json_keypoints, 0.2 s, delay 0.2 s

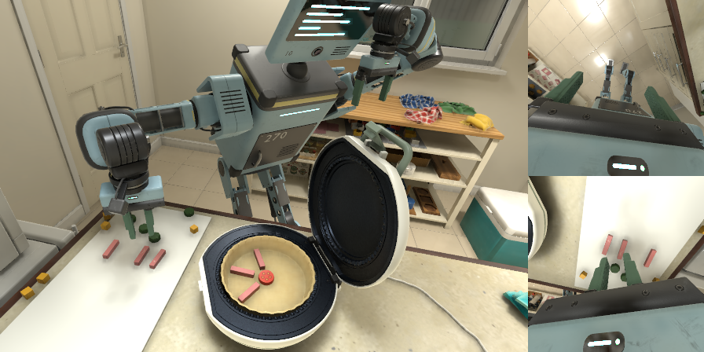R 377 -584 106, 2 0 -100, -20 -98 0, 26. L 351 100 311, 0 0 -100, 0 -100 0, 110. Base. Camera 896 -635 571, -69 48 -55, 53 84 7
{"right": {"points": [374.7, -584.3, 226.0, 381.2, -561.7, 106.1, 371.8, -606.8, 105.9]}, "left": {"points": [351.2, 100.3, 431.0, 351.2, 35.2, 311.0, 351.3, 165.2, 310.9]}, "base": [0.0, 0.0, 0.000]}

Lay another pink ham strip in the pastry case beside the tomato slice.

{"right": {"points": [310.4, -645.1, 193.1, 325.1, -627.3, 73.2, 297.6, -664.2, 73.1]}, "left": {"points": [351.5, 100.3, 430.9, 351.6, 35.3, 310.9, 351.7, 165.3, 310.9]}, "base": [0.0, -0.1, 0.000]}
